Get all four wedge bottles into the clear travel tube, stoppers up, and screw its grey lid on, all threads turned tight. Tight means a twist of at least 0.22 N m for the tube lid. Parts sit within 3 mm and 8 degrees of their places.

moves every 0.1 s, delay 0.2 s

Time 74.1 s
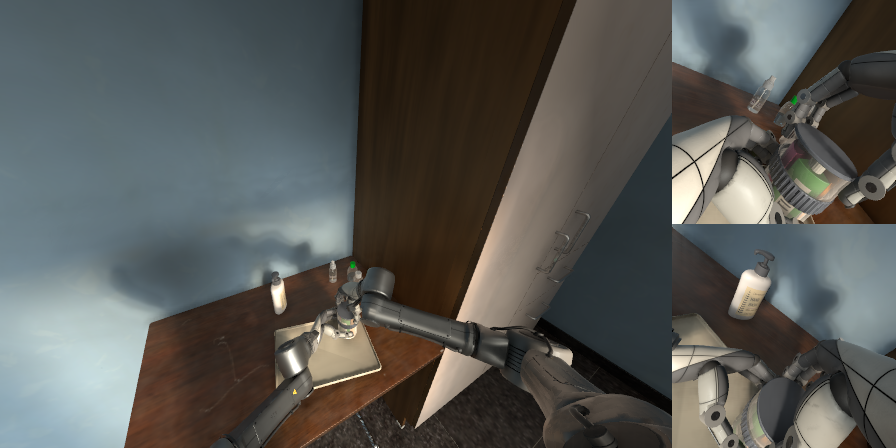C529 R511662383498600498457501590066t512511634i526592636m506594635r489586631e596622313 L511677384591534522523500403061t512489634i525412635m507411635r489412631e439638270

R499499499500528499500t503539492 Lt500461491
R499499499500523499500t503539492 Lt500461491
R499498498500518499500t503539492 Lt500461491
R499498498501515499500t503540492e484505502 Lt500461491
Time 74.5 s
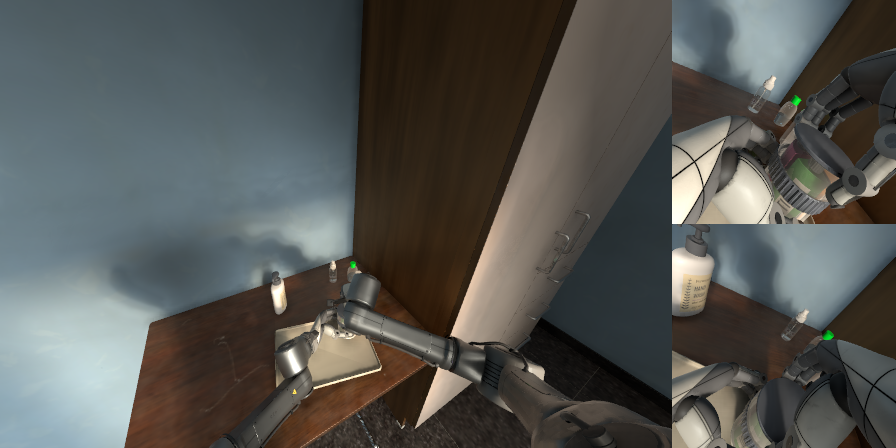C529 R511662384497600498499501600066t512511634i526592636m507594635r489586631e586630312 L511677384591534521523500403061t512489634i525412635m507411635r489412631e440638271

R499499499501513499500t503539492 Lt500461491
R499499499500512500500t503539492 Lt500461491
R499499499500509500500t503540491 Lt500461491
R499499499500506500500t503540491 Lt500461491
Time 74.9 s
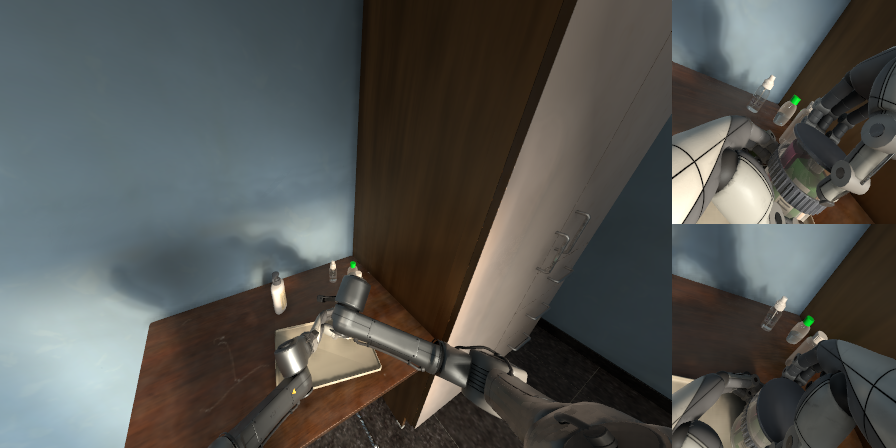C529 R511662384497600500519501598066t512510634i526592636m507594635r489586631e580632312 L511677384592534521522500403061t512488634i525412635m507411635r489412631e439637271

R500499499500505500500t503540492 Lt500461491
R500499499500505500500t503540492 Lt500461491
R499499499500505499500t503540491 Lt500460491
R499499499500500500500t503540491r500496500 L499499499500500500500t500460491i499519497m500515497
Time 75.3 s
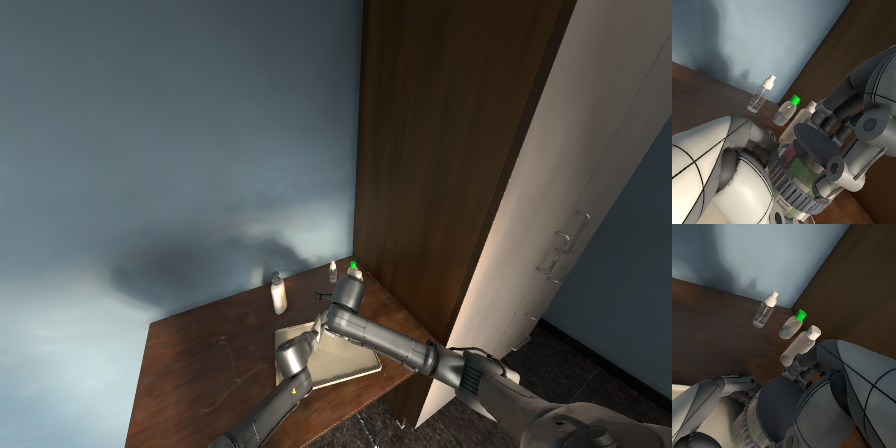C529 R511662384497600500526501596066t512510634i526591636m507594635r489586631e578633312 L511677384592534521522500402061t512488634i525412635m507411635r489412631e439637271

Rt503540491 Lt500460491
Rt503540491r500497500 Lt500460491
Rt504540491 L500498498t500460491
Rt504540491r501498500 Lt500460491
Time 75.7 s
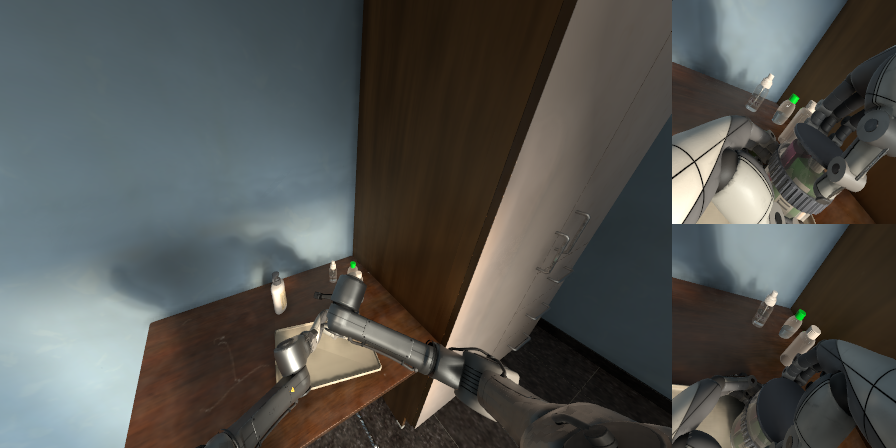C529 R511663384497600499526501597066t512510634i526591636m507594635r489586631e578633312 L511677384592535519521499402061t512488634i526412635m507411635r489412631e439637272

Rt504540491 Lt500460491
R500499499500505499500t504540491 Lt500460491
R500499500500510499500t504540491r500497499 Lt500460491
R500498500500509500500t504540491r500496499 Lt500460491
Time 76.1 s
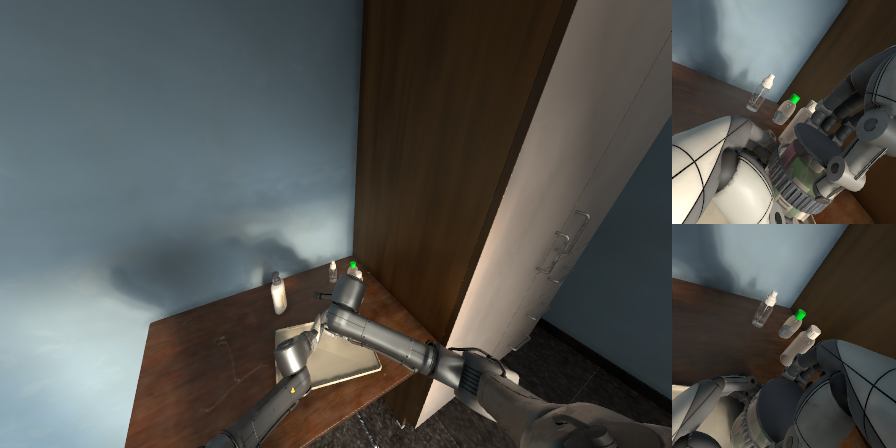C529 R511662384497600499526501596066t512510634i526591636m507594635r489586631e578633312 L511677384592535519521499402061t512488634i526412635m507410635r489412631e439637272

R500499500500506500500t504540491i496478497 Lt500460490i498520497
Rt504541491m499486498r500498500 Lt500460490
Rt504541491 Lt500460491
Rt504541491 Lt500461491m499516496
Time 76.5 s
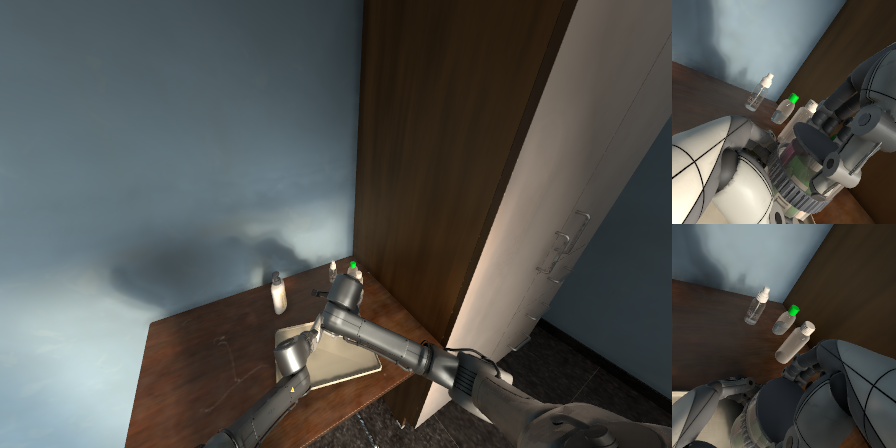C529 R511662384497600499534502594066t512510634i527590636m507593635r489586631e575634312 L511677384592535518520499402060t512487634i526412636m507410635r489411631e438636272

Rt504541491 Lt500461491
Rt503533495i497483498m499489499 Lt500468494i498517498m499513497r499506500
Rt501513500i498493500m500496500r500499500 Lt500488499i499506500m500505499r500502500
R500499499501501499500t500499500i500501500m500501500r500501500 L499498499501499500500t500501500i500499500m501500500r501500500
Lm500499500r500499500
R499499499500500500500i500501500m500501500r500502500 L499498499500500500500i500499500r500499500
Rt500501500i500501500m500501500r500502500 Lt500499500i500499500m500499500r500499500
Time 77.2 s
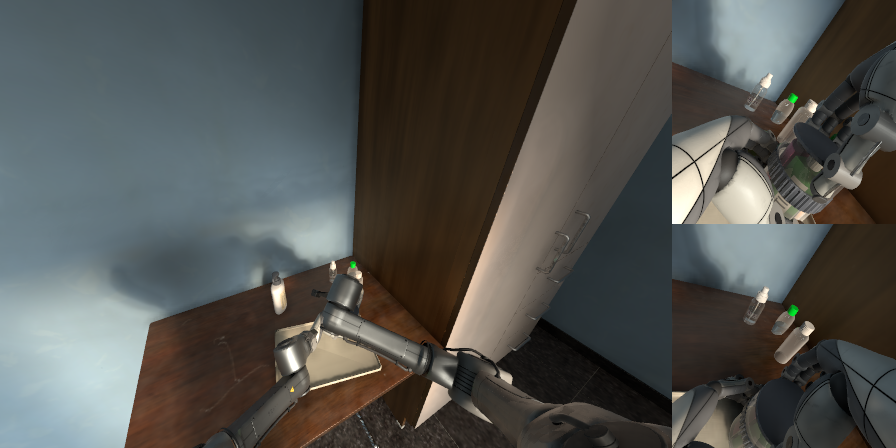C529 R511662384498600500534501594070t511507634i527592636m507594636r489586631e575633312 L511677384592535518519500402064t512490634i526410636m508409636r490410632e439636272

R499498498500499500500t500499500i500502500m500503500r500503500 L499498499500501500500t500501500i500498500m500497500r500497500e498496505
Rt499495500i499506500m500506500r500508500 Lt499506500i500494500m500494500r500494500e497495506
R500499499500499500500t499492500i498510500m500509500r500512500 L499499499500501500500t498509500i500492500m500492500r499491500
R500497499500499500500t499492500i498510500m499510500r500513500 L498499499500501500500t498510500i499490500m499490500r499490500
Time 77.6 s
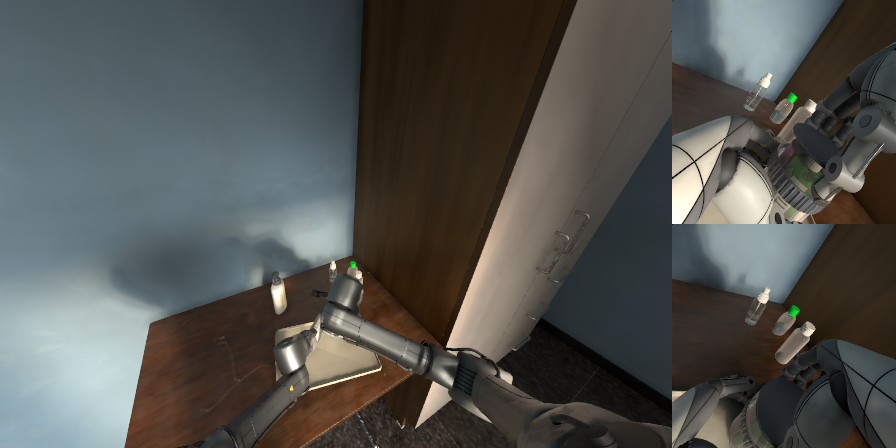C529 R511662384498600500533501595075t511505634i527595636m507598636r489591631e576633312 L511677384592535517518500402069t512492634i526407636m507405636r490406632e437635274

R500493499t499492500i499509500m499510500r500512500 L496497498t499508500i499490500m499490500r499489500
R500481498t499496500m500506500 L488494496t499506500i499492500m499491500r500491499
R500468497501500501500i500501500m500502500 L478490494i500496499m500496499r500496499
R506454494503500507500m500499500e510492506 L466485493m500500499
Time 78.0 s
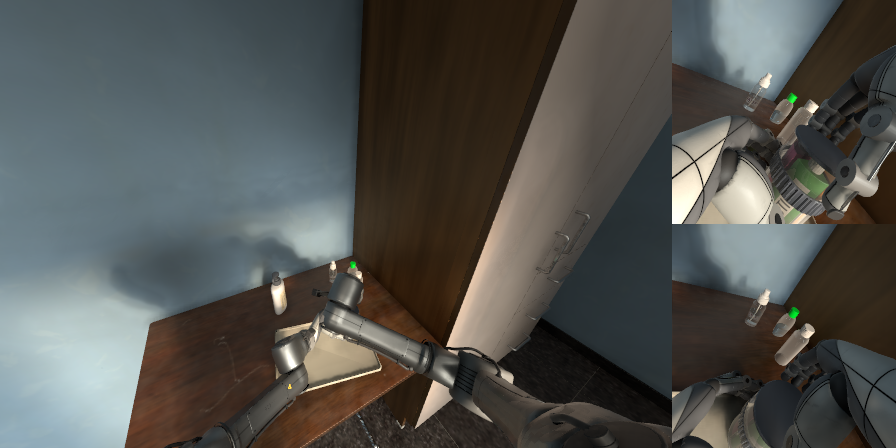C529 R511659384497600500532501595097t510495634i525607636m506610636r489606631e576633313 L508676383592535516517500402094t510503634i525394636m506393636r489393632e434635274

R514445491505500514500m500498500 L458481491m500502500r500501500
R527450484507500520500m500497500 L454479490
R537461478508500523500 L454477490
R537475478507500518500 L460479491i500501500
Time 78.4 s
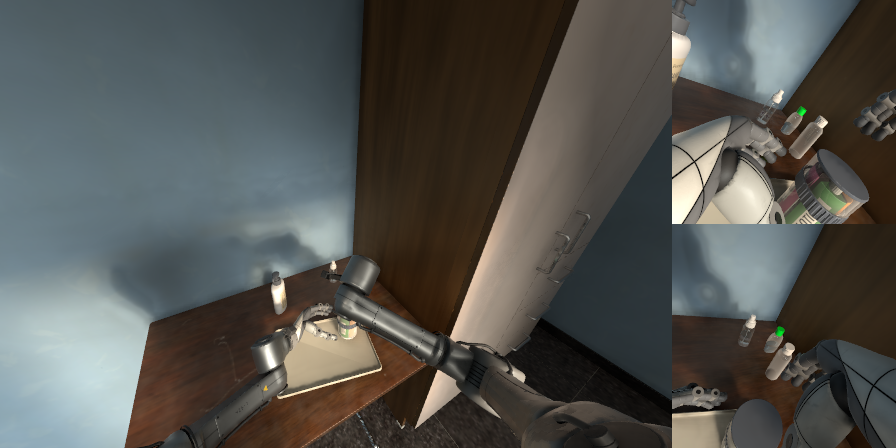C529 R517639381479598507532500595096t510495634i525606636m507608636r489607631e585632310 L492669381592535516518500402096t510505634i525393635m506393635r489392631e414633270

R529486482504500512500 L469483493
R516494490502500506500 L481491497
R505498496 L493497499
hold
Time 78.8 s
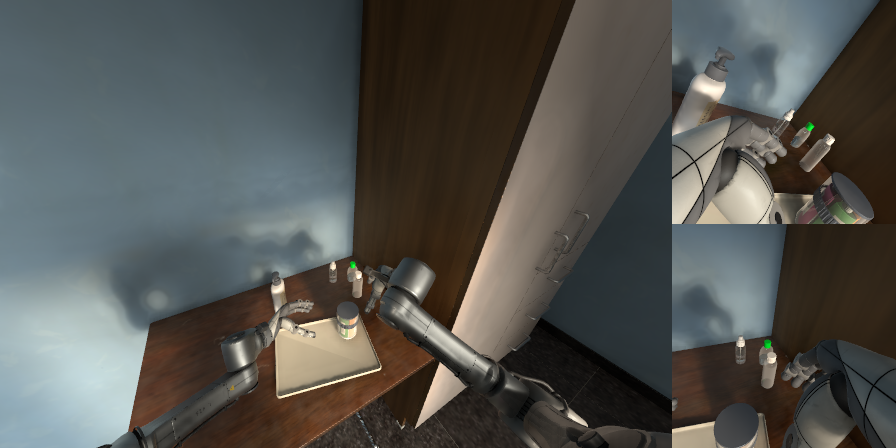C529 R528631374460591514531499595095t510495634i525606636m507607636r489607631e598635297 L478662379592535516517500402095t510505634i525394635m506393635r489393631e400628269

hold
hold
hold
hold
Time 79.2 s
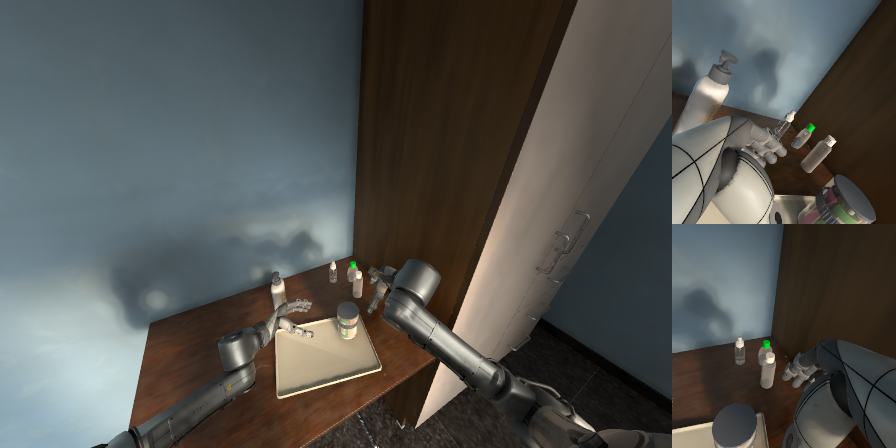C529 R528631374460591514532500595095t510495634i525606636m507607636r489607631e598635296 L478662378592535516517500401095t510505634i525394635m506393635r489393631e400628268

L500499498
hold
hold
hold
hold
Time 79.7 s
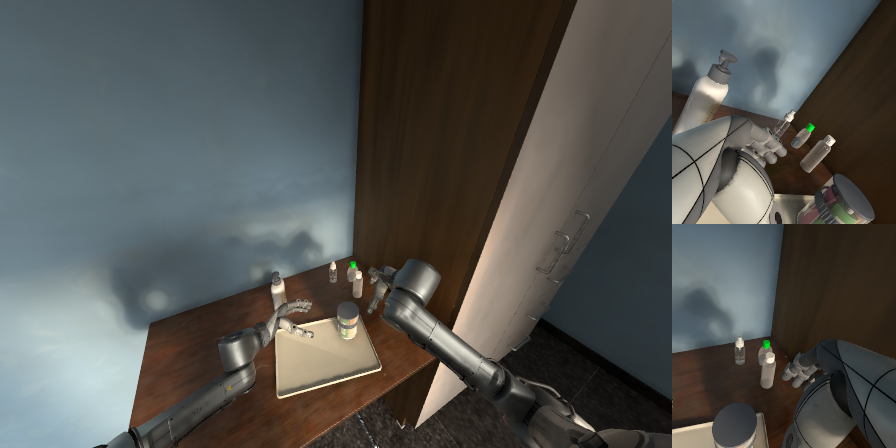C529 R528631374460591514532500595095t510495634i525606636m507607636r489607631e598635296 L479662378592535516517500401095t510505634i525394635m506393635r489393631e400628268

hold
hold
hold
hold
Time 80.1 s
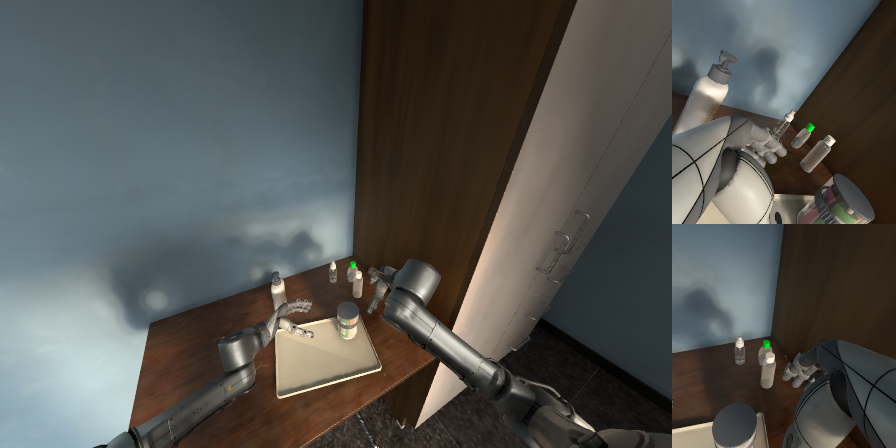C529 R528631374460591514532500595095t510495634i525606636m507607636r489607631e598635296 L479662378592535516517500401095t510505634i525394635m506393635r489393631e400628268

hold
hold
hold
hold
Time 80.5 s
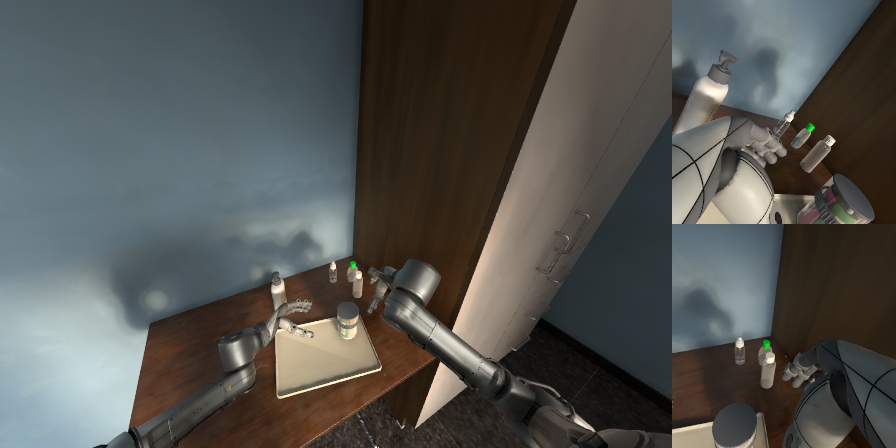C529 R528631374460591514532500595095t510495634i525606636m507607636r489607631e598635296 L479662378592535516517500401095t510505634i525394635m506393635r489393631e400628268

done
